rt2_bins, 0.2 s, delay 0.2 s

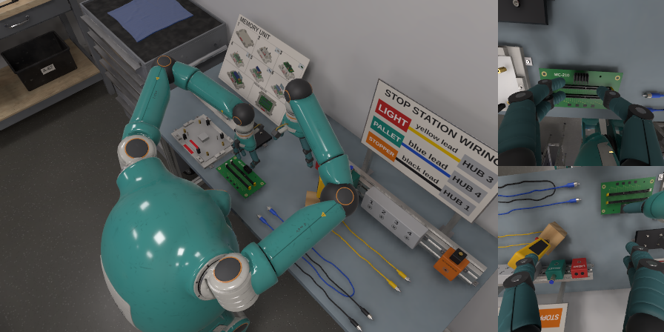R 439 18 261, 0 0 -100, 0 100 0, 126, tips 0 -75 146, 12 74 147, -12 74 147. L 374 188 86, 0 0 -100, 5 -100 0, 46, tips 0 32 146, 12 -31 147, -12 -31 147. Base. Camera -109 -533 1206, 34 50 -80, 79 -61 -4

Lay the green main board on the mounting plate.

0 128 128 128 128 128 128 0 128 128 128 128 128 128 128 128 128 128 128 125 128 128 128 161 128 128 128 128 128 128 128 128 128 128 128 128
